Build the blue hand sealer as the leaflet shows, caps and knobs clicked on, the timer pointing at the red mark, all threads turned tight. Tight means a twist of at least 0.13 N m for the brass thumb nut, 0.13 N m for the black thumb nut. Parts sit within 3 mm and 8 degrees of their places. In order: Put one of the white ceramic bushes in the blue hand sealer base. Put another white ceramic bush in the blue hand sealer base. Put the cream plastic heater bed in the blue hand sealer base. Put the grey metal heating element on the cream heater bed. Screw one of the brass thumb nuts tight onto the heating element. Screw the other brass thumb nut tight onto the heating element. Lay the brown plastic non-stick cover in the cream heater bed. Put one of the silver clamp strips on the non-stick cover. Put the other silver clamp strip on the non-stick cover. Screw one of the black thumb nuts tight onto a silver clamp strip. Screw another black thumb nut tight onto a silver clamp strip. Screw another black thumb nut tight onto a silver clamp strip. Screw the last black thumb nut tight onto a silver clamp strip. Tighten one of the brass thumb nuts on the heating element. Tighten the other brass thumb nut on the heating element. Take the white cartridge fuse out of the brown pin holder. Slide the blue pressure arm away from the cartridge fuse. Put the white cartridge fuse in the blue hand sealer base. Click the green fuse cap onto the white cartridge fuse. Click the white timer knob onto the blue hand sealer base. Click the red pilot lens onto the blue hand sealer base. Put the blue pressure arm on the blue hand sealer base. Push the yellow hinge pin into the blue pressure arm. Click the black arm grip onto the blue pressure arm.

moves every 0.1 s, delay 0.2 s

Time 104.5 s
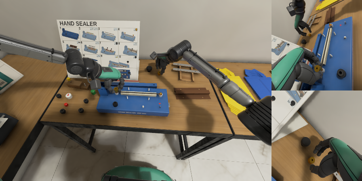C552 R536617379500600500481500598033t515523624i524571625m506571625r490540566l479539559e584571282 L477606337499600502413500450015t517468624i523439625m506439625r491460559l479460554e401509284 E504543

L501499501500527500500
L501498501500536500500
L500499501500542499500r499499499l500499499e510521514
L501499501500548499500e525504522
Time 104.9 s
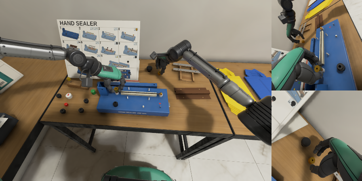C552 R537617379500600500481500598033t515523624i524571625m506571625r490540566l479539559e584571282 L476606337498600502403499477015t517469624i523439625m506439625r491459558l479459552e396523284 E504543

L502498501500553500500t498494498i500502499m500502499e537497528
L502499500499555501500t499500500i500501500m500501500r501501501l500501501e545496529
L502499500499545500500t500501500i500499500m500499500e542495524
L502499500499525500500t500502500m500498500
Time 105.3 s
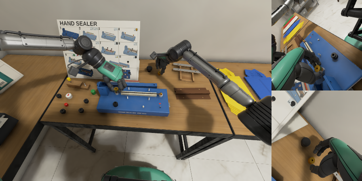C552 R537617379501600500481500598033t515523624i524571625m506571625r490540566l479539559e584571281 L476606337500600503411498545015t516469624i524439625m506438625r490459557l478458552e409523294 E504543

Lt500502500i500498500m500497500
Lt500502500i500498500m500497500
Lt500502500i500497500m500497500
hold
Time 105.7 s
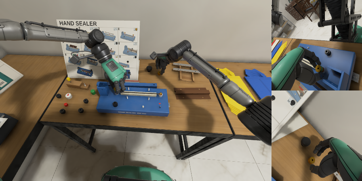C552 R536617378500600500481500598033t515523624i524571625m506571625r490540566l479539559e584571281 L477606337500600502429499570021t517472625i524437625m506436625r491460558l478459552e415523297 E504543

L500500499500498500500t499501499r500500502l500500502
L499499499500481500500i500498500m500499500r499500504l501502503
L498499499500460500500t499500500r499501504l501502503
L499499499500448500500l501502503
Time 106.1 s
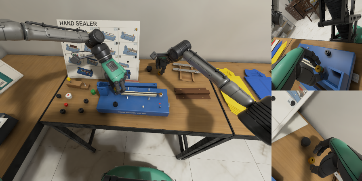C552 R536617378500600500481500598033t515523624i524571625m506571625r490540566l479539559e584571281 L477606336500600502427498568025t516474624i524434625m506434625r491460559l478460554e413522296 E504543

L499499499500446499500t499500500r500500502l500500502
L500499500501445499500r500500502l500500502
L502499500501447499500r500500502
L502499500500456499500m500499500r500500502l500500502
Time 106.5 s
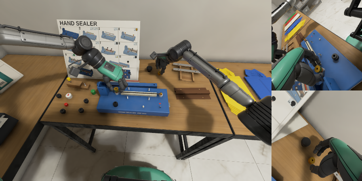C552 R537617379500600500481500598033t515523624i524571625m506571625r490540566l479539559e584571281 L476606337499600502400499502026t515474624i524433625m506433625r490461563l479462557e402514287 E504543

L499499500500467500500
L498499501500479500500r500499501e525471500
L499499501501490500500r500499501
hold
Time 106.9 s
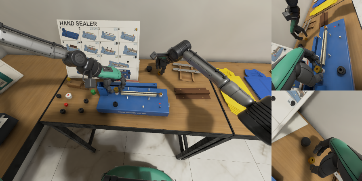C552 R536617379500600500481500598033t515523624i524571625m506571625r490540566l479539559e584571281 L477606336499600502415500448026t515474624i524433625m506432625r490461565l478462559e411498285 E504543

hold
hold
L500499500
Le494504499
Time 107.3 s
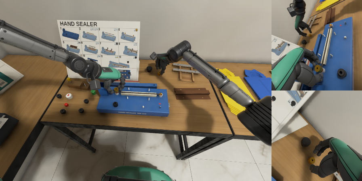C552 R536617379500600500481500598033t515523624i524571625m506571625r490540566l479539559e584571281 L477606337500600502417501444026t515474624i524433625m506432625r490460566l478462559e413497286 E504543

hold
Le490508499
hold
L501500500e483516498
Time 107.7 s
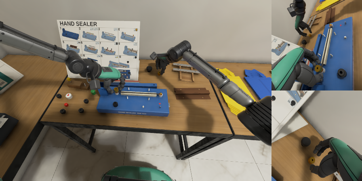C552 R536617379500600500481500598033t515523624i524571625m506571625r490540566l479539559e584571281 L477606337500600502417501444026t515474624i524433625m506432625r490460566l478462559e411498285 E504543

L501500499500501500500e476523496
Le472528494
L500499500e474531494
L500499500500498500500e478529494
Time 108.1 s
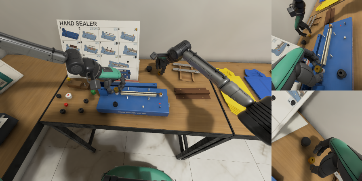C552 R536617378500600500481500598033t515523624i524571625m506571625r490540566l479539559e584571281 L477606337499600502417501444026t515474624i524433625m506432625r490460566l478462559e402506284 E504543

L500500500500491500500e491511497
L500500499499483500500
L501500499500478500500
L501500500500474500500
